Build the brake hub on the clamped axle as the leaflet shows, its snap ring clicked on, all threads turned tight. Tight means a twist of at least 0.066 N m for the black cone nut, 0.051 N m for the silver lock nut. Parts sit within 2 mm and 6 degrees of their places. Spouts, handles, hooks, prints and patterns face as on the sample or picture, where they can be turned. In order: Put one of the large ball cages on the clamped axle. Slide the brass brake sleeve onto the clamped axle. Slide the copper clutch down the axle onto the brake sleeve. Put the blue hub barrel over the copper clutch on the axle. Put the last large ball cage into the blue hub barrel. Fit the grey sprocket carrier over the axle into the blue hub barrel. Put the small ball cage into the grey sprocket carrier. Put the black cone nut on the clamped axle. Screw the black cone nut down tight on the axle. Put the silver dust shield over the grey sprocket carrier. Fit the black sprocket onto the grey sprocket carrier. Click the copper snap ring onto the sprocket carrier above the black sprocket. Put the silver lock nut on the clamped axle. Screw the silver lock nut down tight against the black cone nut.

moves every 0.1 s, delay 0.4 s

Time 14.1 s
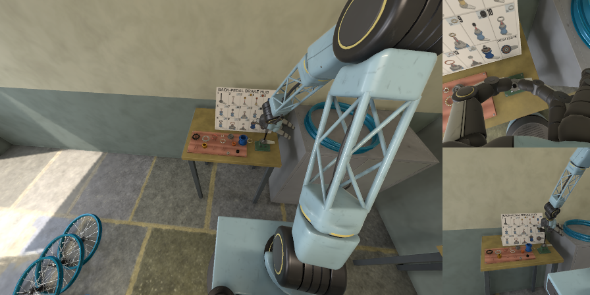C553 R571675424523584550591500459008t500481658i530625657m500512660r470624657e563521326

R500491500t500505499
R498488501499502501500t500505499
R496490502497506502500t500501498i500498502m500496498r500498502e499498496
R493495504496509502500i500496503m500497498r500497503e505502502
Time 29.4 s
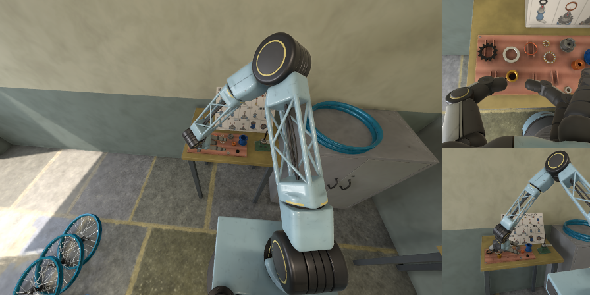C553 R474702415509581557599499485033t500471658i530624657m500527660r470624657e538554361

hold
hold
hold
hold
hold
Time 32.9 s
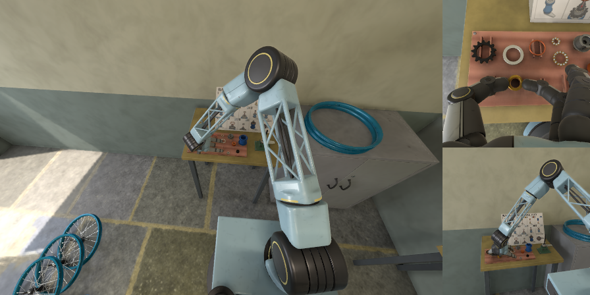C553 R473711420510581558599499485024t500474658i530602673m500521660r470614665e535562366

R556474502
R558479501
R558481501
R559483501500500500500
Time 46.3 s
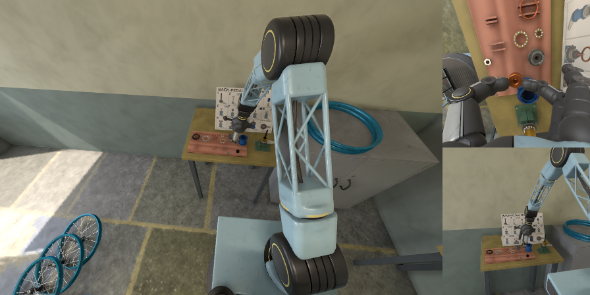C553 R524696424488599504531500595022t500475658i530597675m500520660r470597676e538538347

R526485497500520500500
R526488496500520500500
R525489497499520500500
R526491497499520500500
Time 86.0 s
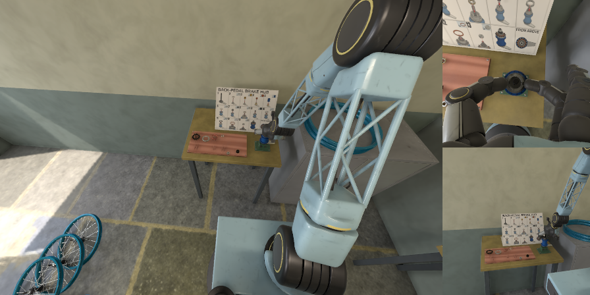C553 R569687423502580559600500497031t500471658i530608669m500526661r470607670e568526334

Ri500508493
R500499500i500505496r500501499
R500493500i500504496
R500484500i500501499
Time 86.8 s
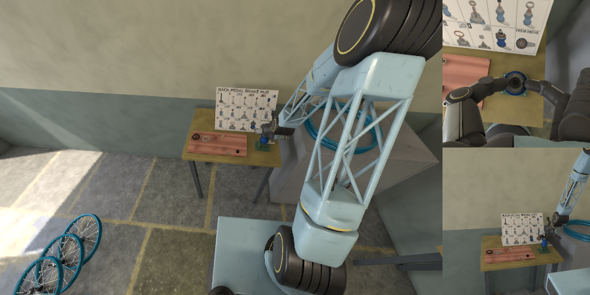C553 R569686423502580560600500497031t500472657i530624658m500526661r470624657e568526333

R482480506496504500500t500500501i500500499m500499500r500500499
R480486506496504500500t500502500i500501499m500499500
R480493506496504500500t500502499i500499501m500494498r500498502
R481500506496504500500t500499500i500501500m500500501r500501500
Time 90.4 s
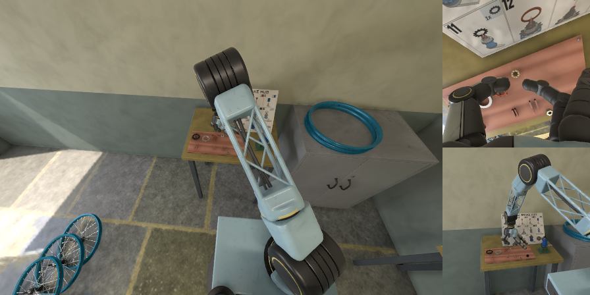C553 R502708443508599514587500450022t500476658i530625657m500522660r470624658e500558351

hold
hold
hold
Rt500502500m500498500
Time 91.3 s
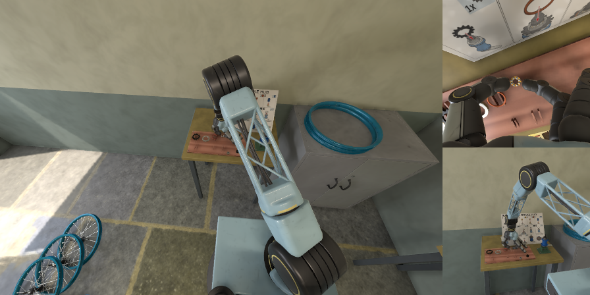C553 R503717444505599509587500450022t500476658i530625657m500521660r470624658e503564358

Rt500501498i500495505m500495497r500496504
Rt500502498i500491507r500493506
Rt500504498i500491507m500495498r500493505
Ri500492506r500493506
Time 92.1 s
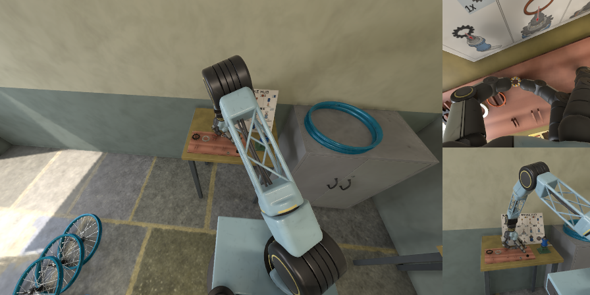C553 R503717444505599509587500450015t500479658i530617663m500517660r470619662e503564357

R502481499i500493504
R507470497
R515460495r500498501e515470485
R526456491500501500500
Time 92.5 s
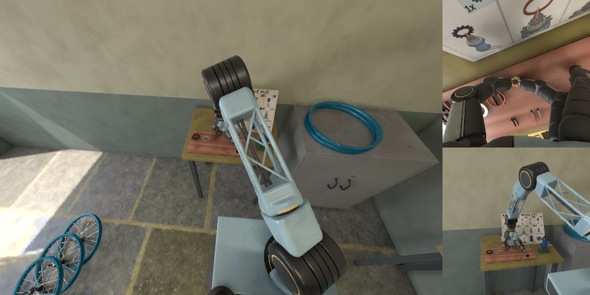C553 R503716444506599508587499451015t500479658i530608670m500517660r470615665e503564357

R536457488i500498501r500498501
R542460485499501500500r500497502
R544464484499501500500r500496502
R546467483499502500500
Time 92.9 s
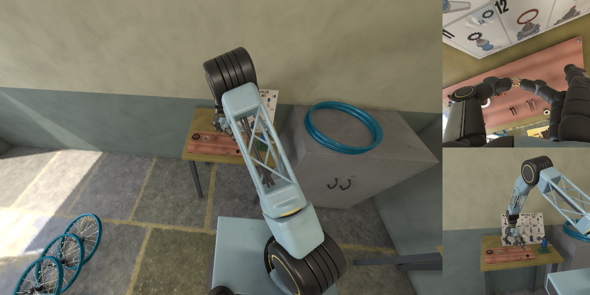C553 R505705443505599509587500450015t500479658i530602673m500517660r470609669e506556353

R546467483
R546467483r500497502
R547467484500501499500
R547468484500502499500
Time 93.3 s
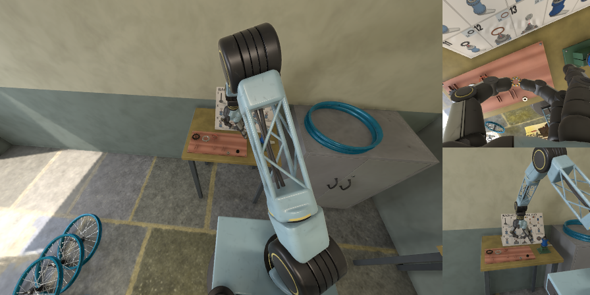C553 R521689438505599509586500449015t500479658i530600674m500517660r470606671e516542345

R547469483499502500500
R547472483499502500500
R544482484r500501499
R538495487
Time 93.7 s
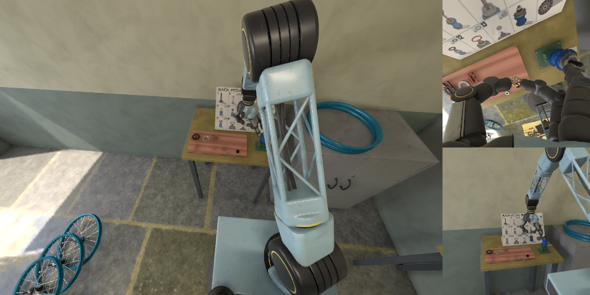C553 R542674430505599509585500447015t500479658i530600674m500517660r470602673e528529335

R528510490
R517524495499501500500r500498500
R507528498
R502523499
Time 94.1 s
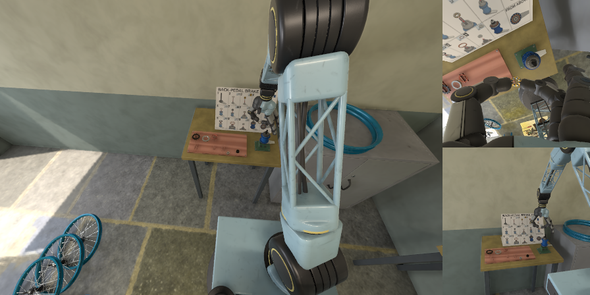C553 R558665424505599509584500446015t500479658i530600674m500517660r470601674e535524330

R500513500
R500505499
hold
hold
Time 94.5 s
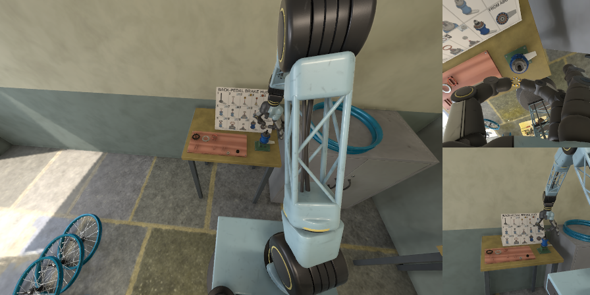C553 R566672421505600508584500445015t500479658i530600674m500517660r470600673e538526333

hold
hold
hold
hold
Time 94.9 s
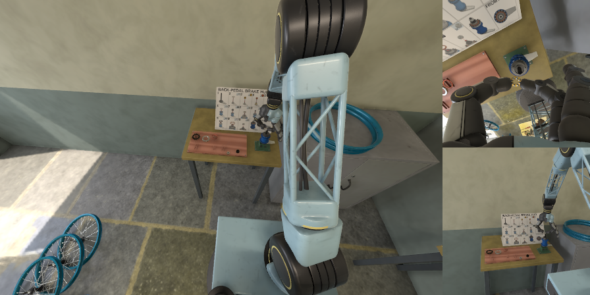C553 R566676421505600508584500445015t500479658i530600674m500517660r470600673e538527335

hold
R505502503501502499500
R509505505501503499500
R510508505500503500500
R508510503500503500500
R504512501500502500500
R501514500
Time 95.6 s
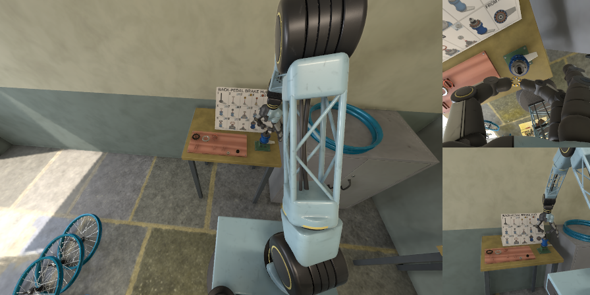C553 R566676422506599508583500444015t500479658i530600674m500517660r470600673e538527335

R500515500
R500515500
R500512500
R500509500
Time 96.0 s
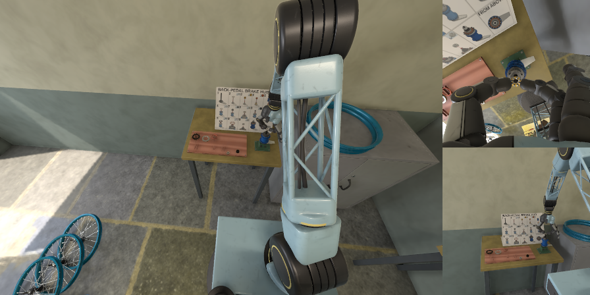C553 R570680423506599508581500441015t500479658i530600674m500517660r470600673e539530339

hold
hold
hold
Rt500502499m500497499
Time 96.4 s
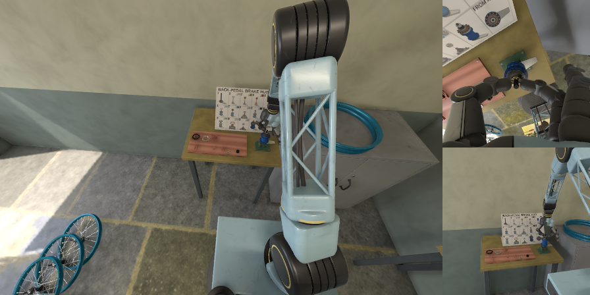C553 R570685423506599508581500441015t500479658i530600674m500517660r470600673e539533342

Rt500499500m500499500
Rm500501500
hold
Rt500498500m500502500
Rt500498500m500503500
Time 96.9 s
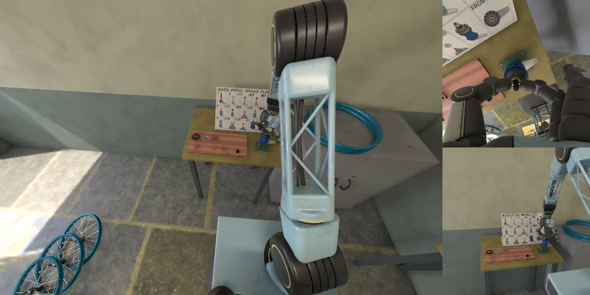C553 R570687423506599508581500441015t500479658i530600674m500517660r470600673e539533343

Rt500498500m500503500
hold
Rt500499500
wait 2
R500494500
R500486500e504493492
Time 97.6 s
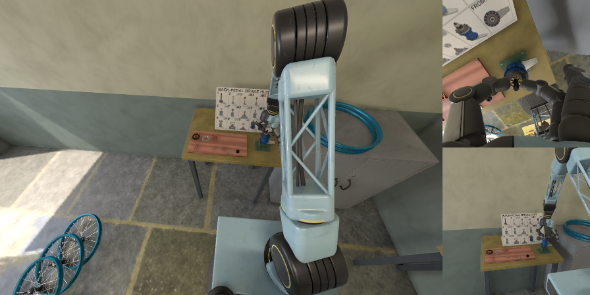C553 R570687423506599508581500441020t500477658i530600674m500520660r470600673e539533343

R500477499i500508495r500508496e503488487
R498474498500499500500t500501500i500516490r500514492
R488478496499496501500i500518488r500515491
R476486493498492501500i500515489r500514491
R463496488497487501500i500510492r500511492
R452505485497483501500i500507495r500508493
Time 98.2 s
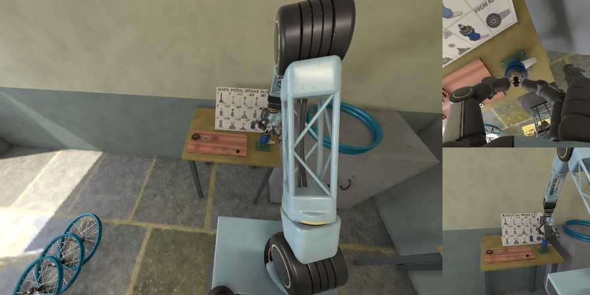C553 R570682423507599508581500441021t500477658i530601673m500521660r470601673e540531340

R447511484497481502500
R447516483497481502500r500505496
R450521484496483502500r500505496
R452527485496484501500
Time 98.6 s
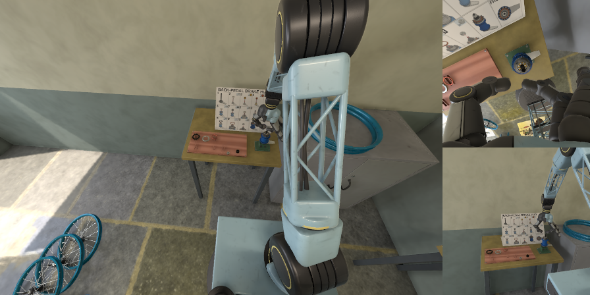C553 R559676420504600506588499452020t500477658i530622659m500521660r470621660e536526334

R460536488497487501500
R470542490498490501500
R483543494499494501500
R494538498
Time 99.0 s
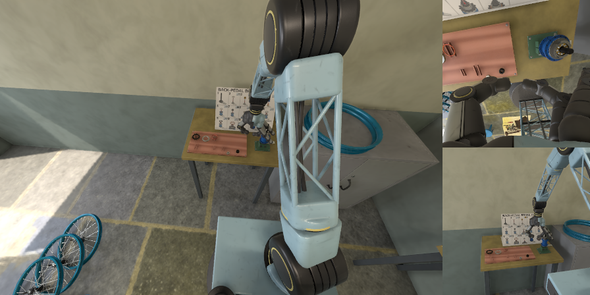C553 R540682414501600503596500473020t500477658i530624657m500521660r470622660e533527334

R500528500
R501517500
R500507500
hold
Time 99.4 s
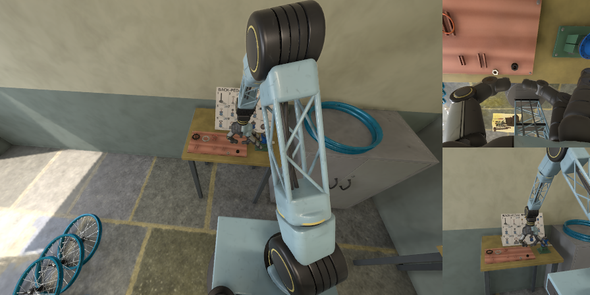C553 R528697410501600500599499488020t500477658i530624657m500521660r470624657e527534341

R500500500
hold
hold
hold
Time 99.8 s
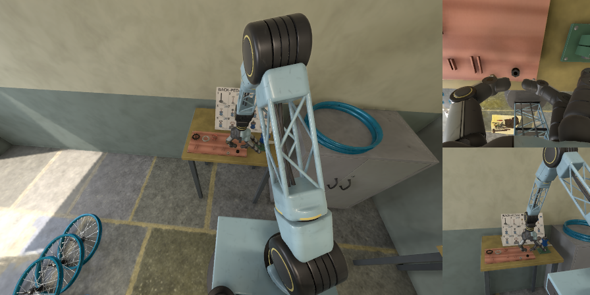C553 R527706410500600500599500488020t500477658i530624657m500521660r470625657e527539346

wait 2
R500506500
R500512500
R500519500
R500520500
R501517499
R501511500
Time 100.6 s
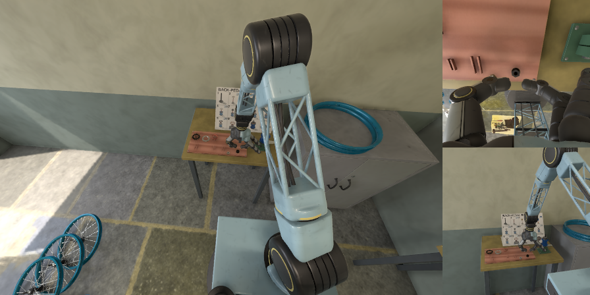C553 R527706410500600500599500488020t500477658i530624657m500521660r470625657e527540347

R500505500
hold
hold
Rt500501500m500498500
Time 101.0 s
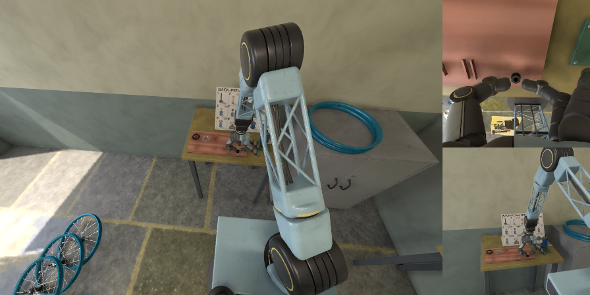C553 R527714410500600500599500488020t500477658i530624657m500521660r470625657e526544351

Rt500505500m500495500
hold
Rm500495500
Rt500503500m500495500
Rt500499500m500498499
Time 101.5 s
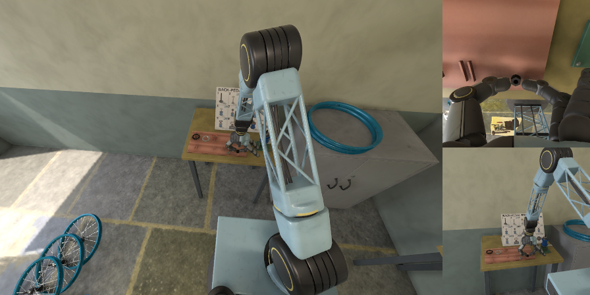C553 R527715410500600500599500488019t500478658i530624657m500520660r470625657e526545352

Rt500501498i500498501m500496497r500498501
Rt500503497i500494505m500493495r500494505
Rt500504497i500493506r500493506
Rt500505498i500492506m500492497r500492506
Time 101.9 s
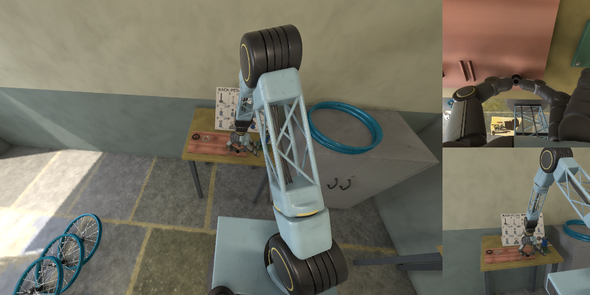C553 R527715410500600500599500488011t500481658i530624657m500516661r470625657e526545352

Ri500492506r500492506
Ri500492506r500492506
Ri500492505r500492505
Ri500492505r500492505
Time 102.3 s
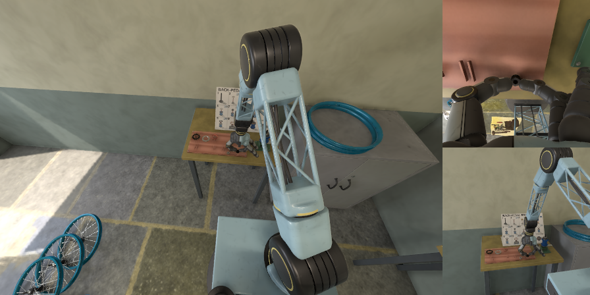C553 R527715410500600500599500488012t500480658i530619662m500515660r470619662e526545352

R500496500i500492505r500492505
R500490500i500492505r500492505
R501478500t500505497i500493504r500492504
R501466500
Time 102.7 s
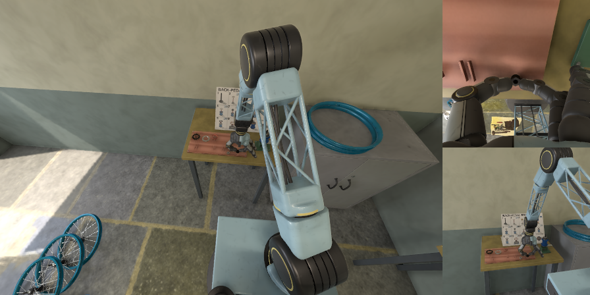C553 R527715410500600500599500488011t500481658i530608669m500515661r470609669e526545352

R501454500e506472473
R500445499i500498500r500496501
R503441501500498500500
R507441502499496500500i500498501r500498501
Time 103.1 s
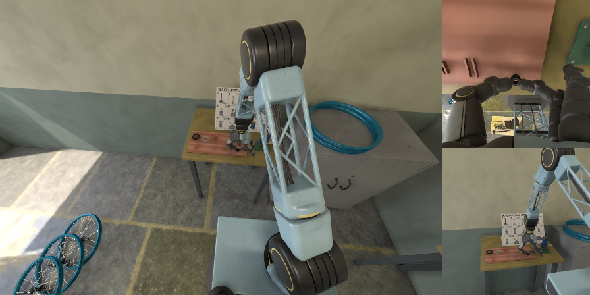C553 R527709410500600500599500488011t500481658i530600675m500515661r470599675e527543349

R517448504499492500500i500498501m500492495
R528457507499486500500
R537470509500481500500
R541483510500480500500
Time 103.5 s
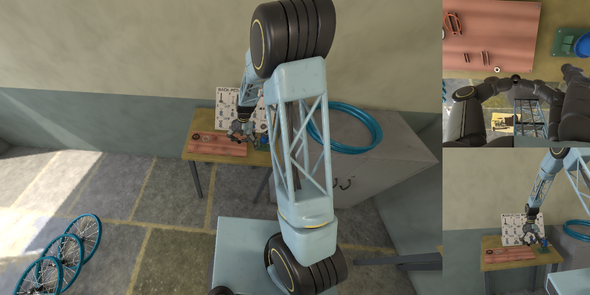C553 R529685410500600501600500491011t500481658i530597675m500515661r470594676e530528334

R542494510500480500500
R541501510500479500500
R541504510500479500500
R541504510500480500500
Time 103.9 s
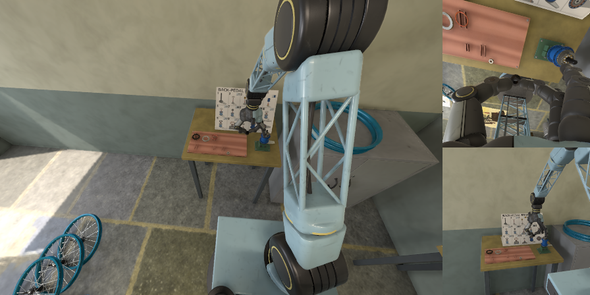C553 R539672413500600501600500510011t500481658i530595676m500515660r470595676e537523329

R538504509500482499500
R533505508500484499500
R525504507500487500500
R517503504501491500500
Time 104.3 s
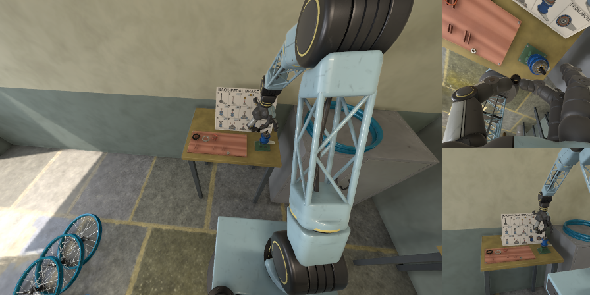C553 R556672417500600500592500538011t500481658i530595676m500515660r470595676e547524331

R509503501
hold
R500501501500500500500
R500500500
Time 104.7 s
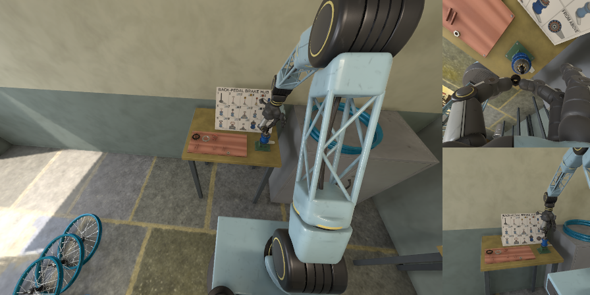C553 R568674420500600500582500557011t500481658i530595676m500515660r470595676e556526335

hold
hold
hold
hold
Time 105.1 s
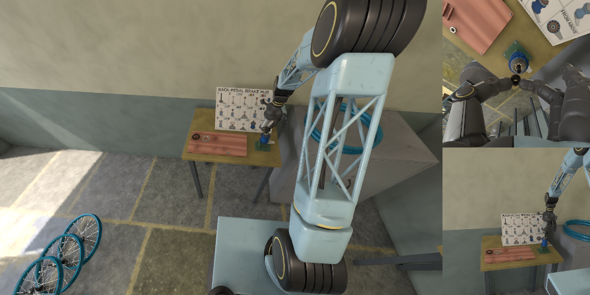C553 R569675420500600500581500559011t500481658i530595676m500515660r470595676e557526335

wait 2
R500502504
R500505508
R500508509
R500509508
R500509504
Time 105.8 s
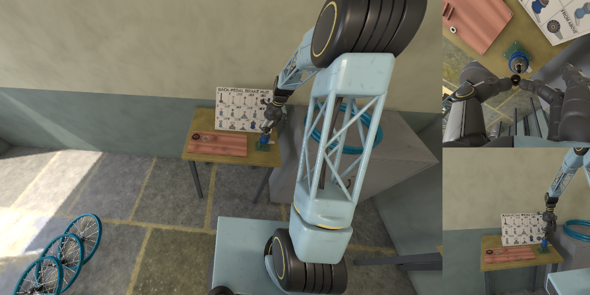C553 R569675420500600500581500558011t500481658i530595676m500515660r470595676e557527336

R500510501
R500510500
R500510500
R500510500
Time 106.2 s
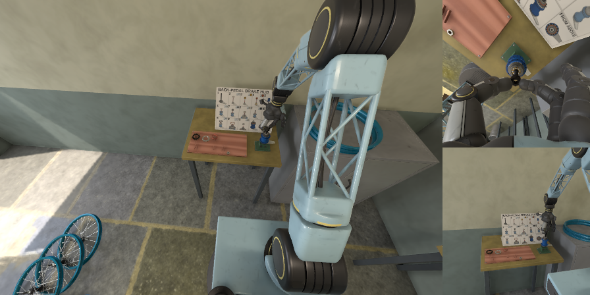C553 R569677423500600500581500558011t500481658i530595676m500515660r470595676e557529339

R500508500
hold
R500501500
hold
